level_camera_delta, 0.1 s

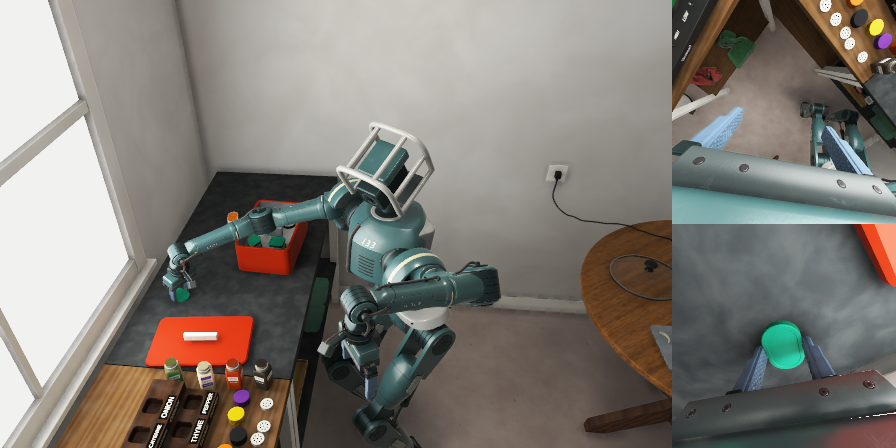R -591 1335 1460, -20 97 14, -58 0 -81, 49. L 28 983 804, 0 100 0, -39 0 92, 110. Base. Camera 1351, -1 58 81, 100 2 0

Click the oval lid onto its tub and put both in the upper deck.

R506472521500508500490 L500500500 B500500500
